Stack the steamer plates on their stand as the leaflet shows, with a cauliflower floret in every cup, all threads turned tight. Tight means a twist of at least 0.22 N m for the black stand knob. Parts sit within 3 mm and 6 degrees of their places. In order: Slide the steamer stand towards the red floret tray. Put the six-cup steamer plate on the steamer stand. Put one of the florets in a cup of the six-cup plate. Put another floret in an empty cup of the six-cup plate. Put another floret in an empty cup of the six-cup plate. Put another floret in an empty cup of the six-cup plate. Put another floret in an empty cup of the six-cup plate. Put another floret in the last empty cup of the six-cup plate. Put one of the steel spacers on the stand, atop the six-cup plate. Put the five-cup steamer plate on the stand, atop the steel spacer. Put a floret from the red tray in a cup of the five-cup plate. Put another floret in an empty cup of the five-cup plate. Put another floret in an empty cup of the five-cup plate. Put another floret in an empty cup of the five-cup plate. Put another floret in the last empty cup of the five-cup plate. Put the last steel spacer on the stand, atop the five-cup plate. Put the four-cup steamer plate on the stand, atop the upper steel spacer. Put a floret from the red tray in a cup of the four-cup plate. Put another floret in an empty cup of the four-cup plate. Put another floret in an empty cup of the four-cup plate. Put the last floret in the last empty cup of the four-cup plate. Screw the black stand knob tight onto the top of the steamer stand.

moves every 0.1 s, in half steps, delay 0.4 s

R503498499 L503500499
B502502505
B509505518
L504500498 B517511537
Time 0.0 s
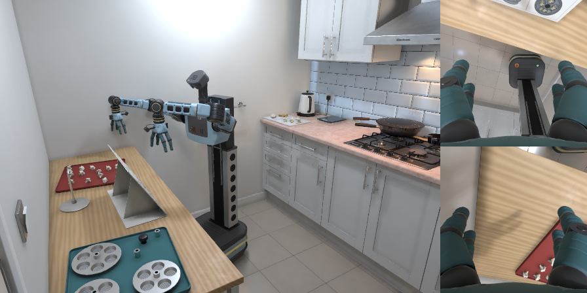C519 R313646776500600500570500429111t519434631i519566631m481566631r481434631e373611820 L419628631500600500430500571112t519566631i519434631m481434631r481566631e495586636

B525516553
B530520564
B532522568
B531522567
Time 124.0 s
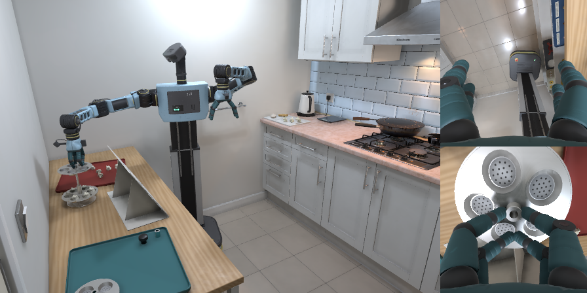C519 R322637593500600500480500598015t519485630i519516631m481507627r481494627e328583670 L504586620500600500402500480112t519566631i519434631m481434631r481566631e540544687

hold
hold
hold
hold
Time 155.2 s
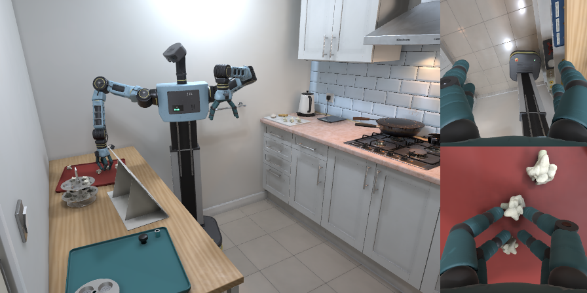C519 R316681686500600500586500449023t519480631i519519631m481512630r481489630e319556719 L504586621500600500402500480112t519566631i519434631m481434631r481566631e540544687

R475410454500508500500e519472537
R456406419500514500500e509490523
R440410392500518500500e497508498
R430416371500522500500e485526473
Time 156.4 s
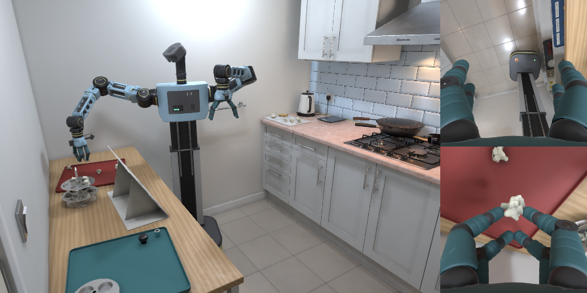C519 R296651652501600501574500433022t519480631i519518631m481507629r481493629e319557717 L504586620500600500402500480112t519566631i519434631m481434631r481566631e540544687

R462460424499516502500
R479476457499510502500
hold
hold
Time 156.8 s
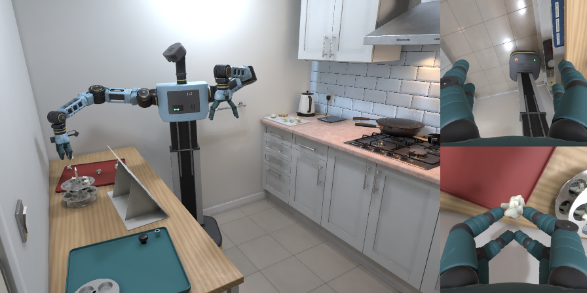C519 R285639631500600501566500425022t519481631i519518631m481507629r481493629e317567701 L504586620500600500402500480112t519566631i519434631m481434631r481566631e540544687

hold
hold
hold
B502501500
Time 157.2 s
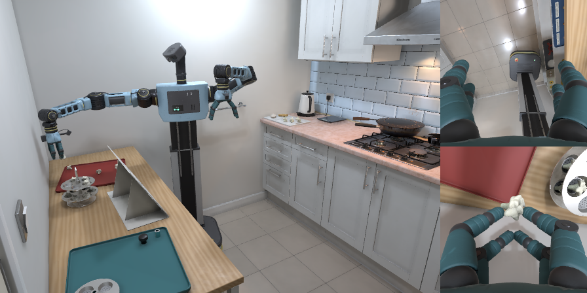C519 R281635623501600500562500422022t519481631i519518631m481507629r481493629e318575690 L504586620500600500402500480112t519566631i519434631m481434631r481566631e540544687

B510503500
B522507499
B534511499
B543515498
B549517499
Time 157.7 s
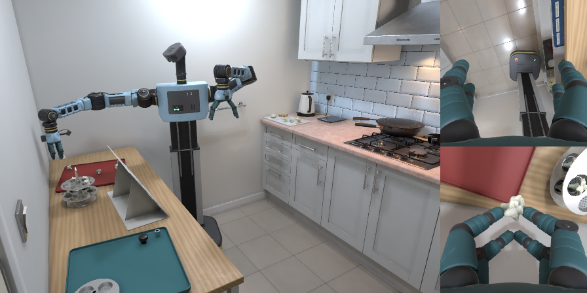C519 R281636623500600500562500422022t519481631i519518631m481507629r481493629e319575690 L504586620500600500402500480112t519566631i519434631m481434631r481566631e540544687

B552518498
B552518499
B548516498
B541514499
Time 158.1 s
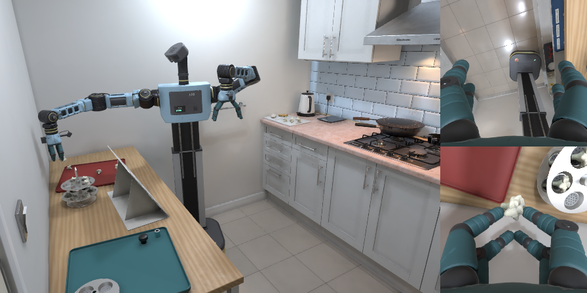C519 R287635613500600500562500421022t519481631i519518631m481507629r481493629e325575679 L510586610500600500402500480112t519566631i519434631m481434631r481566631e547544676

B532511499
B522508499
hold
hold
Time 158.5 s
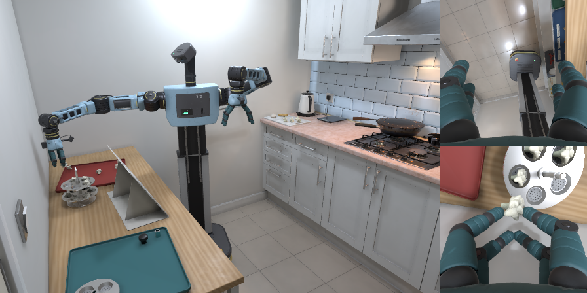C519 R298636593500600500562500421022t519481631i519518631m481507629r481493629e336575660 L521586589500600500402500481112t519566631i519434631m481434631r481566631e558544656

hold
hold
hold
hold
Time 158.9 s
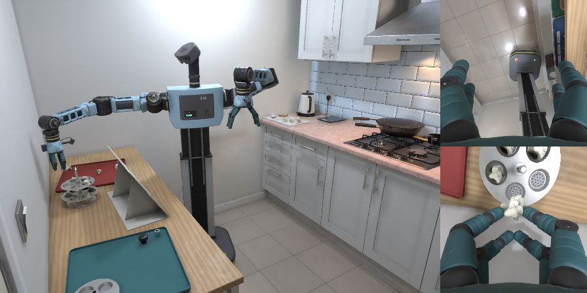C519 R303635585500600500561500421022t519481631i519518631m481507629r481493629e341575652 L526587580500600501402500481112t519566631i519434631m481434631r481566631e563544647

hold
hold
hold
hold
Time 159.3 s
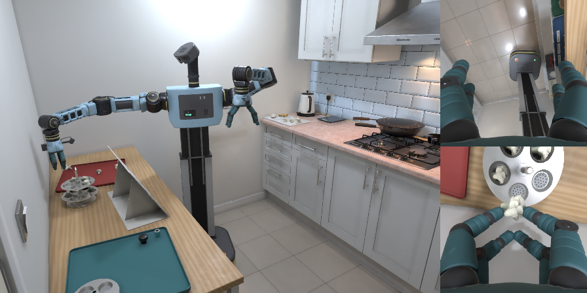C519 R302635586500600500561500421022t519481631i519518631m481507629r481493629e341575652 L525586582500600500402500481112t519566631i519434631m481434631r481566631e562544647

hold
hold
hold
hold
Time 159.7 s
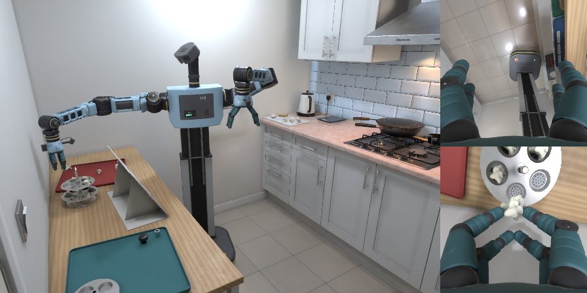C519 R302635585500600500561500421022t519481631i519518631m481507629r481493629e341575652 L526586581500600500402500481112t519566631i519434631m481434631r481566631e563544647

R502520501500502500500
R502542497500504500500
R503560492500506500500
R502562489499506502500
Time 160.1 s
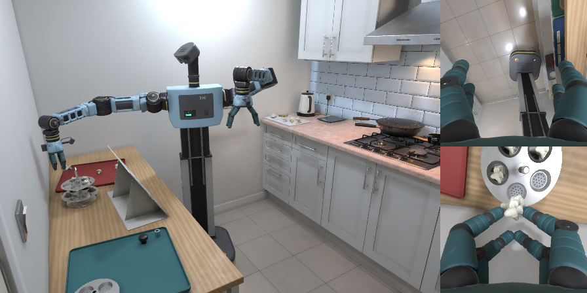C519 R302636585500600500561500421022t519481631i519518631m481507629r481493629e341575652 L526586581500600500402500481112t519566631i519434631m481434631r481566631e563544647

R503546492
hold
R503508502500502500500
hold
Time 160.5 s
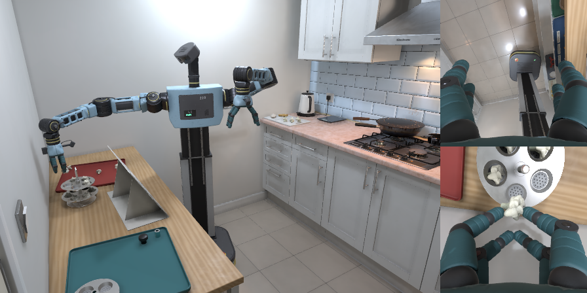C519 R302639585500600500560500420022t519481631i519518631m481507629r481493629e341577650 L526586581500600500402500481112t519566631i519434631m481434631r481566631e563544647

hold
hold
R503520502499498502500
R503542502499494502500
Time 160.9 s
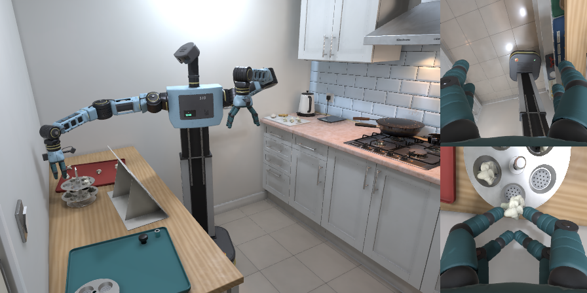C519 R302646583500600500559500419022t519481631i519518631m481507629r481493629e342579649 L526586581500600500402500481112t519566631i519434631m481434631r481566631e563544647

R505560503
R502560504t500505499i500492498
R502544504t500502500i500497500m500499500r500501500
R502524504t500499500i500501500m500501500r500499500
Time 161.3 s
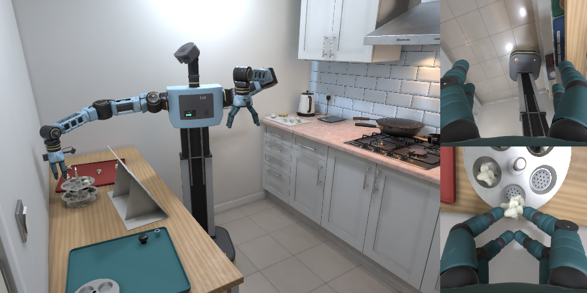C519 R303648583500600500559500419022t519481631i519518631m481507629r481493629e342580648 L526586581500600500402500481112t519566631i519434631m481434631r481566631e563544647

Rt500497500i500503500m500503500r500497500
Rt500495499i500505499m500505500r500495500
Rt500493500i500507500m500514502r500486502
Rt500496500i500503500m500514502r500486502
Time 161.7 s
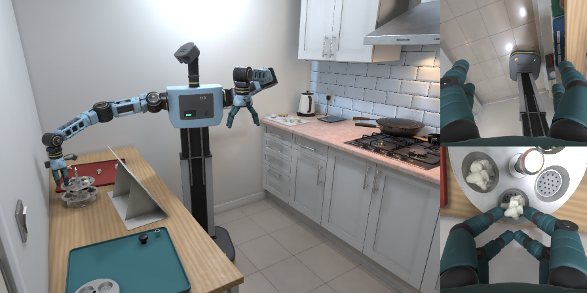C519 R303657583500600500560500420023t519480631i519519631m481507629r481493629e343582647 L525586581500600500402500481112t519566631i519434631m481434631r481566631e563544647

Rt500500501m500512502r500488502
R501494503r500493501
R502476504
R502450504498498499500m500502500r500498500
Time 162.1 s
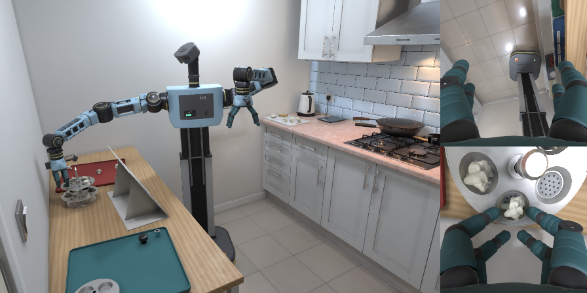C519 R303657584500600500560500420032t519475630i519524631m481513629r481488629e343583647 L526586581500600500402500481112t519566631i519434631m481434631r481566631e563544647

R502414504498486499500
R502386504500474500500
R503388502500466500500
R502408504500466500500
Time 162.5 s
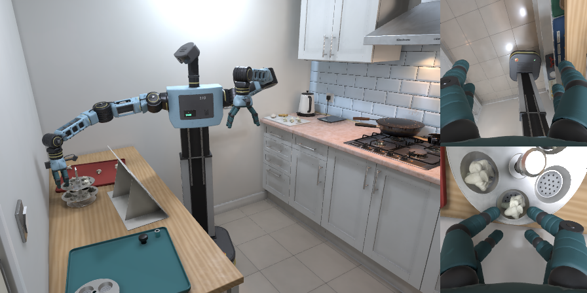C519 R303656583499600500560500420033t519475631i519525631m481524631r481476631e343583647 L525586581500600500402500481112t519566631i519434631m481434631r481566631e563544647

R502442504500474500500
R502468504
hold
hold
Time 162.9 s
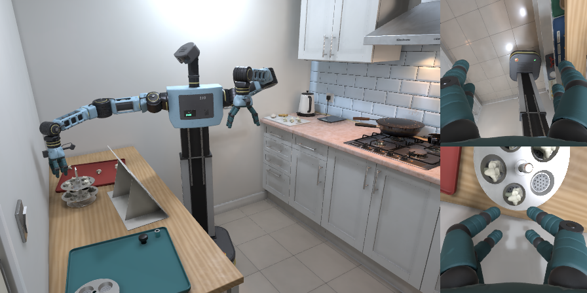C519 R303641583499600500570500428033t519475631i519525631m481525631r481475631e341578650 L526586581500600500402500481112t519566631i519434631m481434631r481566631e563544647

hold
hold
hold
hold
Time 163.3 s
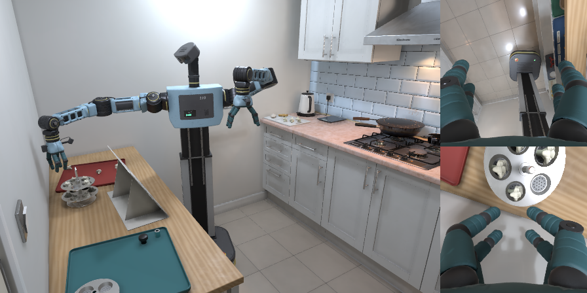C519 R303635584500600500576500435033t519475631i519525631m481525631r481475631e341576651 L525586581500600500402500481112t519566631i519434631m481434631r481566631e563544647

R503498502
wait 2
R503498502 B496499500
B484495501
B471490501
B464487502
B468489501
B481494501
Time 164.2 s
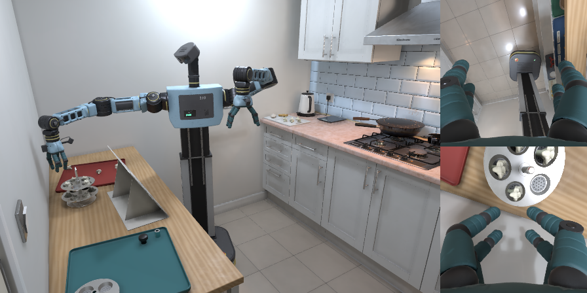C519 R303635584500600500576500435033t519475631i519525631m481525631r481475631e341576651 L525586581500600500402500481112t519566631i519434631m481434631r481566631e562544648

hold
hold
hold
hold
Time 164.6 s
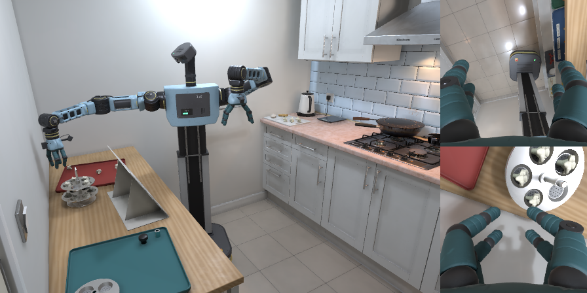C519 R296635596500600499576500435033t519475631i519525631m481525631r481475631e334576662 L519585595500600500402500480112t519566631i519434631m481434631r481566631e556544660

hold
hold
hold
hold
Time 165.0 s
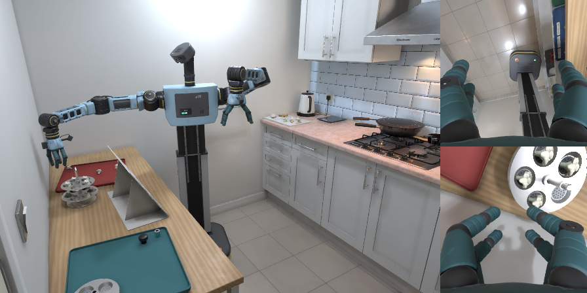C519 R297635594499600500576501435033t519475631i519525631m481525631r481475631e334576663 L520587593500600501402500480112t519566631i519434631m481434631r481566631e555544661

hold
hold
hold
hold
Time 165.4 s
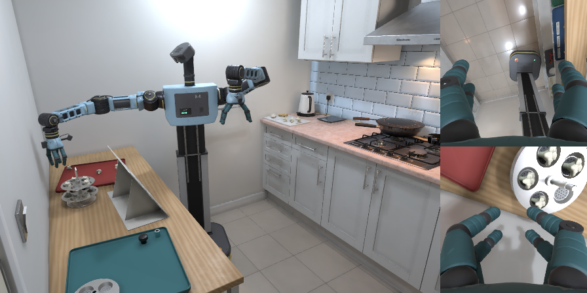C519 R296635597500600499576500435033t519475631i519525631m481525631r481475631e334576663 L518586595500600500402500480112t519566631i519434631m481434631r481566631e555544661

R514504519500490500500
R528514533500476500500
R554530560499454502500
R574544588500436500500
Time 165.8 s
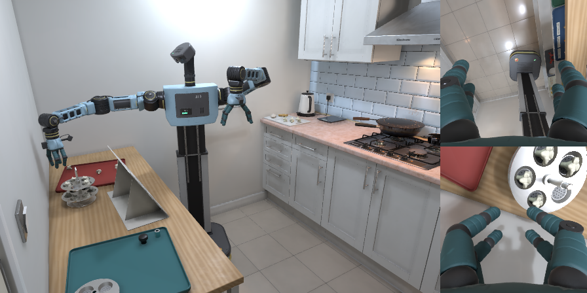C519 R297635595500600500576500435033t519475631i519525631m481525631r481475631e334576663 L519586594500600500402500480112t519566631i519434631m481434631r481566631e555544661

R593554613501422498500
R605562628502414497500
R608566633502410497500e512434590
R610568634502408497500e516446583
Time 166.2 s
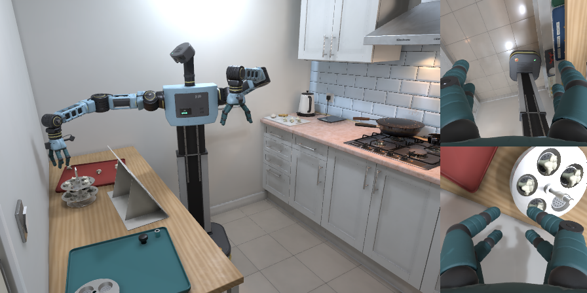C519 R299637599499600499582501443033t519475631i519525631m481525631r481475631e333572668 L519586594500600500402500480112t519566631i519434631m481434631r481566631e555544661

R611568632502406497500
R611566632502406497500
R613566633502404497500
R612564631501406498500
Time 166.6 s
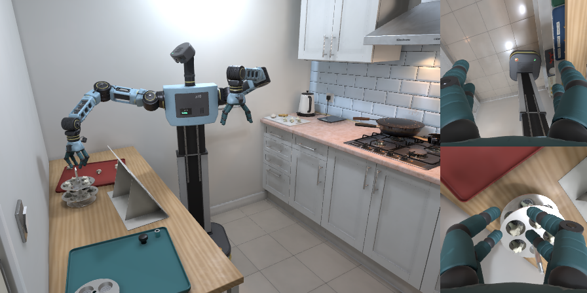C519 R313646616498600499599502483033t519475631i519525631m481525631r481475631e333559683 L519586595500600500402500480112t519566631i519434631m481434631r481566631e555544661

R607562627501408498500e515474517
R601558616501416498500e507484507
R584546594501430498500
R563534571501448498500
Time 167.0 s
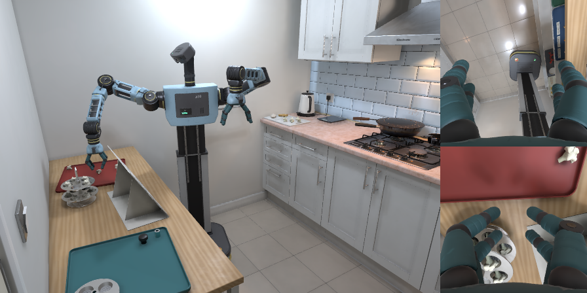C519 R330657636498600499595502533033t519475631i519525631m481525631r481475631e336552694 L519586594500600500402500480112t519566631i519434631m481434631r481566631e555544661

R539520543501468498500
hold
R509502511
hold
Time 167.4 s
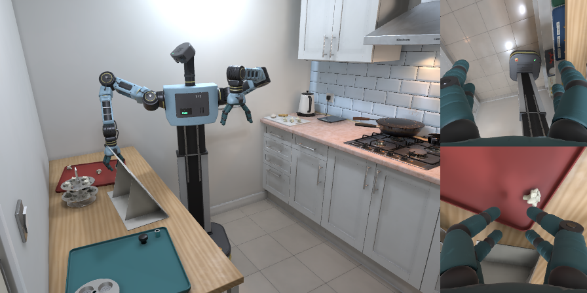C519 R345667654499600499570501572033t519475631i519525631m481525631r481475631e338548696 L519586594500600500402500480112t519566631i519434631m481434631r481566631e555544661

hold
hold
R502500501
hold
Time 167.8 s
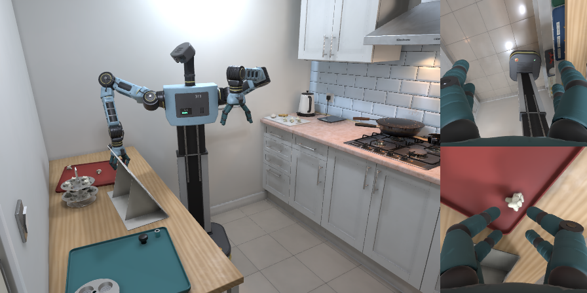C519 R350669659499600500559501581033t519475631i519525631m481525631r481475631e338548695 L519586594500600500402500480112t519566631i519434631m481434631r481566631e555544661

R504512501500496500500
R507532500500490500500
R507550500498488499500
R506562499
R504556501500494500500t500506500i500489500m500489500r500511500
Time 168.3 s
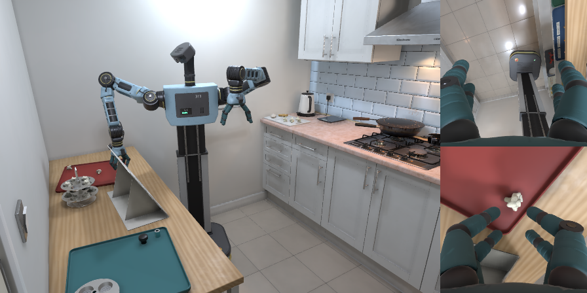C519 R350669659499600500559501581033t519475631i519525631m481525631r481475631e338548695 L519586594500600500402500480112t519566631i519434631m481434631r481566631e555544661

R503538502
Rt500506500i500495500m500493500r500505500
Rt500501500m500496500r500504500
Rt500505498i500494498m500497498r500504498
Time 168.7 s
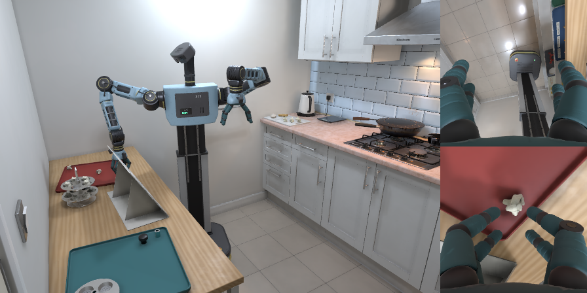C519 R351677659500600499555500584033t519475631i519524631m481525631r481475631e335553692 L519586594500600500402500480112t519566631i519434631m481434631r481566631e555544661

Rt500508497i500489496m500492497r500509497
R501490503i500488496r500508497
R501470503
R490442493498508499500
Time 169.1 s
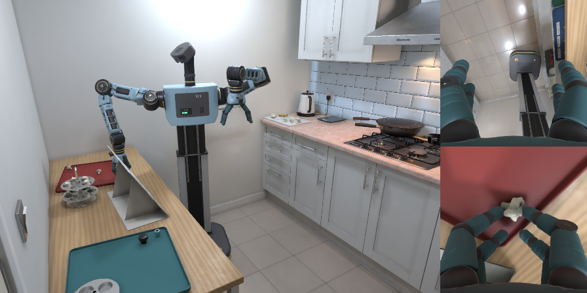C519 R351680659500600500554500584023t519479632i519519631m481516631r481484631e333557689 L519586594500600500402500480112t519566631i519434631m481434631r481566631e555544661

R477418477498520499500t500505499i500492498m500502501r500498501
R452406453500538500500t500504499i500493498m500504501r500496501
R431404427500556500500i500492498m500502501r500497501e522462532
R411408407500570500500t500505499i500490497r500499500e510488521
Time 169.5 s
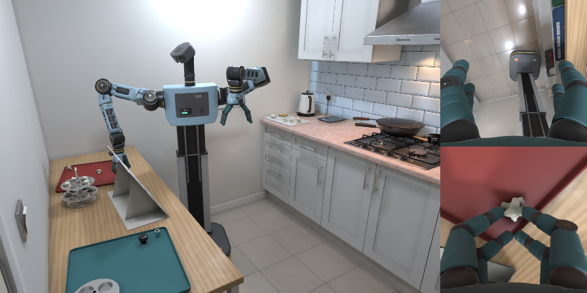C519 R351678659500600500554500584021t519481631i519518631m481509628r481492628e334556690 L519586594500600500402500480112t519566631i519434631m481434631r481566631e555544661

R400412394498578499500t500506498m500498499r500502499
R396414389498582499500t500507498i500489496m500497499r500503499
R394416388498584499500
R398416386498584499500
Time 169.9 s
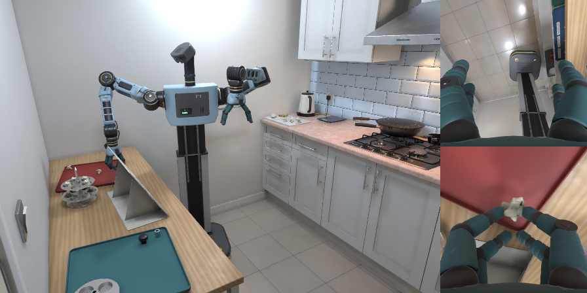C519 R343665651499600500570501572021t519480631i519518631m481511629r481490629e338548695 L519586595500600500402500480112t519566631i519434631m481434631r481566631e555544661

R400418383498586499500
R409420377498588499500
R415422371497590501500e478560418
R429428361497590501500e481578403
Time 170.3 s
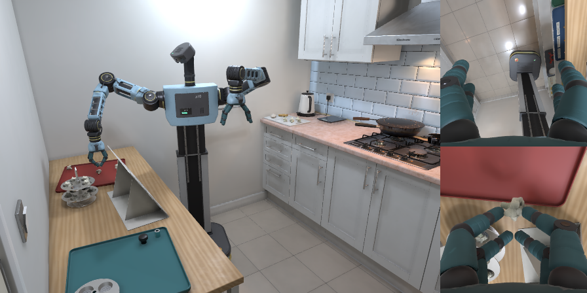C519 R327652635500600501593500536021t519480631i519518631m481509628r481492628e337549695 L519586594500600500402500480112t519566631i519434631m481434631r481566631e555544661

R446434351497592501500e489600387
R471452346497590501500
R494478347499586502500
R522518366500574500500 L503500502
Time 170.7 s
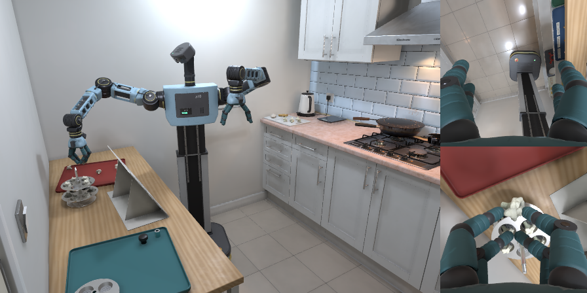C519 R312640615500600500600500490021t519480631i519518631m481508628r481492628e334555685 L519586594500600500402500480112t519566631i519434631m481434631r481566631e555544661

R545558393500556500500
R556578424501536503500
R550576454
R537556477
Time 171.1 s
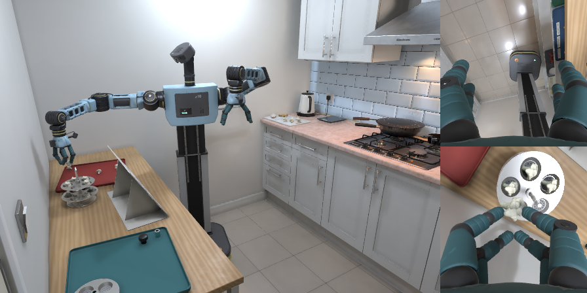C519 R307632591501600499585499447021t519481631i519518631m481508628r481492628e333573666 L519586594500600500402500480112t519566631i519434631m481434631r481566631e555544661

hold
R511514498t500506498i500490497m500501500r500498500
Rt500503499i500494498m500504501r500496501
Rm500505501r500495501
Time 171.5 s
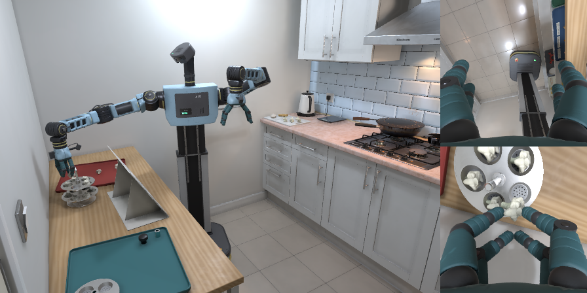C519 R313642579501600500573500431021t519480631i519518631m481508628r481492628e340587651 L519586594500600500402500480112t519566631i519434631m481434631r481566631e556544661

hold
Rr500498501
R502510504
R503530502500498500500
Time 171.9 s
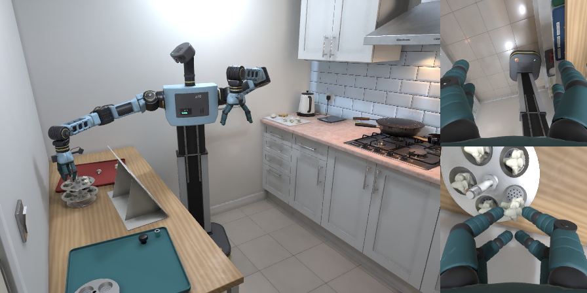C519 R316646577500600500572500431021t519480631i519518631m481509628r481491628e341589650 L519586594500600500402500480112t519566631i519434631m481434631r481566631e555544661

R504552501500496500500
R503562499
R504554501t500502500i500497499
R503534502t500501500i500499500
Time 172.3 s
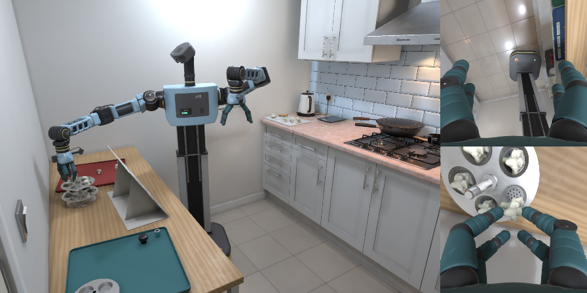C519 R316647577500600500572500431022t519480631i519518631m481513629r481487629e341589650 L519586594500600500402500480112t519566631i519434631m481434631r481566631e555544661

R502516504t500498500i500502500m500502500r500498500
Rt500496500i500504500m500505500r500495500
Rt500494500i500507500m500508501r500491501
Rt500496500m500509501r500491501
